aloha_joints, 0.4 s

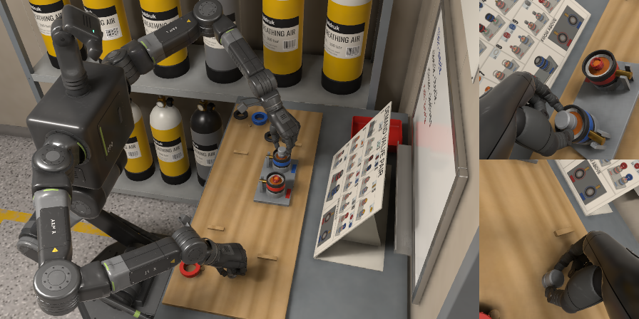R joints 76 65 -87 109 72 -44 12, 480 -244 856, 0 0 -100, 81 59 0, 13, tips 15 27 124, 16 66 126, 6 43 74, -10 40 66, -22 39 59. L joints 112 45 -121 97 91 -35 17, 548 177 928, 0 0 -100, -81 59 0, 17, tips 15 -23 124, 15 -67 125, 7 -44 69, -10 -41 61, -22 -40 55. Torso joints 270. Base. Camera 735 -979 2049, -19 68 -70, 97 23 -5
[1.963, 0.793, -2.121, 1.701, 1.581, -0.616, 0.302, 0.18, 0.015, -0.023, 0.124, 0.015, -0.067, 0.125, 0.007, -0.044, 0.069, -0.010, -0.041, 0.061, -0.022, -0.040, 0.055, 1.333, 1.138, -1.515, 1.902, 1.251, -0.771, 0.212, 0.13, 0.015, 0.027, 0.124, 0.016, 0.066, 0.126, 0.006, 0.043, 0.074, -0.010, 0.040, 0.066, -0.022, 0.039, 0.059, 0.270, 0.000, 0.000, 0.000]

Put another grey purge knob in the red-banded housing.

[1.963, 0.793, -2.121, 1.701, 1.581, -0.616, 0.302, 0.49, 0.015, -0.003, 0.124, 0.015, -0.089, 0.126, 0.007, -0.044, 0.073, -0.010, -0.041, 0.064, -0.022, -0.040, 0.057, 1.333, 1.138, -1.515, 1.902, 1.251, -0.771, 0.212, 0.00, 0.015, 0.033, 0.123, 0.016, 0.061, 0.125, 0.006, 0.043, 0.070, -0.010, 0.040, 0.062, -0.021, 0.039, 0.056, 0.270, 0.000, 0.000, 0.000]
